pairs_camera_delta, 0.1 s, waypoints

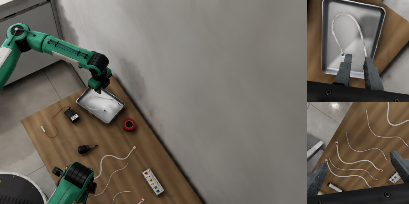R -247 329 1343, -8 47 88, 20 -86 47, 110. L -242 -60 1720, -7 47 88, 58 -70 41, 22. Camera 2487, 7 -46 -88

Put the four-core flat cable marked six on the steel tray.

R: position x=+1 y=+1 z=+0 rotation rx=+0.0 ry=+0.1 rz=+0.0 | L: position x=-38 y=-47 z=-24 rotation rx=+0.1 ry=-0.2 rz=+0.1
